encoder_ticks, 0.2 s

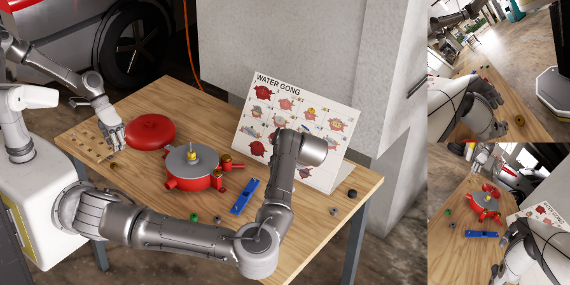R joints 47 78 -33 99 112 -73 -39, 613 -400 174, 0 0 -100, 39 92 0, 24, tips 15 23 122, 17 78 124, 7 47 80, -11 44 72. L joints 98 79 -126 113 -32 36 90, 470 227 97, -1 0 -100, 9 100 0, 33, tips 15 -28 133, 25 -77 135, 7 -78 134, -11 -43 70. Torso joints 677. Base. Camera -378 -1061 1273, 57 54 -62, 66 -75 -3
2583,2940,1676,3169,3319,1223,1599,24,15,23,122,17,78,124,7,47,80,-11,44,72,3168,2949,614,3339,1682,2458,3067,33,15,-28,133,25,-77,135,7,-78,134,-11,-43,70,677,0,0,2048

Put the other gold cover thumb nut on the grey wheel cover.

2582,2941,1676,3170,3320,1223,1599,24,14,22,122,17,78,124,7,47,80,-11,44,72,3108,2922,624,3327,1684,2413,3035,29,14,-29,133,25,-78,135,7,-77,134,-11,-44,71,677,0,0,2048
